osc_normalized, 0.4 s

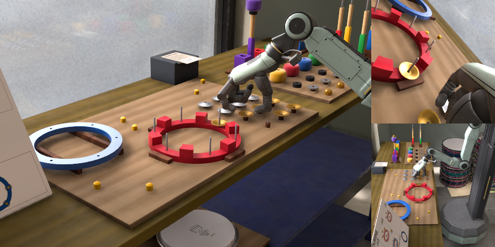R 525 79 811, 0 0 -100, 88 47 0, 28, tips 22 24 129, 22 89 131, 8 52 89, -13 48 80. Camera -97 1175 1320, 55 -74 -40, -80 -60 1

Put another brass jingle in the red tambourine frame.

[0.000, -0.004, -0.045, 0.000, 0.000, 0.000, 0.51, 0.000, 0.000, 0.000, 0.000, 0.000, 0.000, 0.000, 0.000, 0.000, 0.000, 0.000, 0.000]
